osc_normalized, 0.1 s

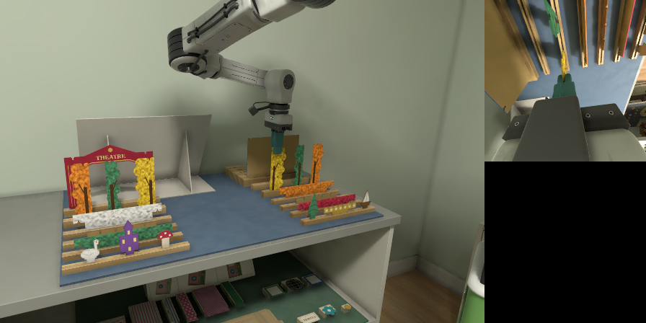R 583 -313 167, 0 0 -100, -90 43 0, 2. Base. Camera -15 637 427, 59 -76 -26, -78 -62 3

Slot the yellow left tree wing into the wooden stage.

[0.001, 0.000, 0.033, 0.000, 0.000, 0.000, 0.99, 0.000, 0.000, 0.000]
